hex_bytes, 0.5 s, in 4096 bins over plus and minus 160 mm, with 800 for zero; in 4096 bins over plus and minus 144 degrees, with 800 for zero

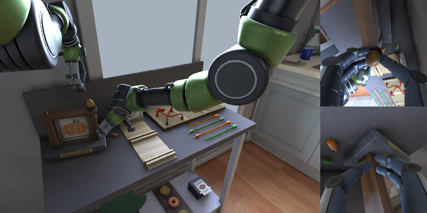R -219 442 591, -61 78 9, -36 -17 -92, 6, tips 0 -12 145, 12 11 146, -12 11 146. L -298 260 640, 6 98 -18, -3 18 98, 15, tips 0 17 144, 12 -15 146, -12 -15 146. Base. Camera 518, 0 48 88, 100 -1 0

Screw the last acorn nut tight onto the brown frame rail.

7EE817811800800800F1B800800800800800800800800800C7860299D7EB804757FF1800800800800800800800800800800800800
